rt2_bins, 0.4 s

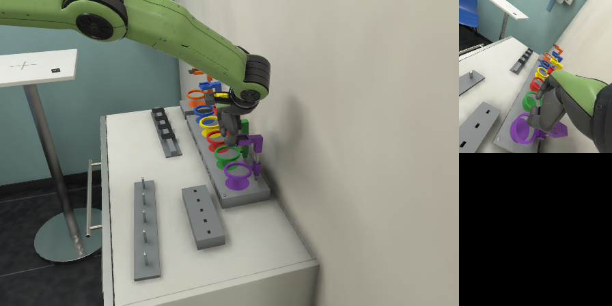R 314 -643 140, -2 4 -100, 88 48 0, 9, tips 18 29 106, 18 64 108, 6 44 75, -10 40 66. Base. Camera -431 -826 602, 82 19 -54, 23 -97 0

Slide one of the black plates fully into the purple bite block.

0 123 137 125 140 134 129 239 127 128 129 128 128 128 128 128 128 128 128 128 128 128 128
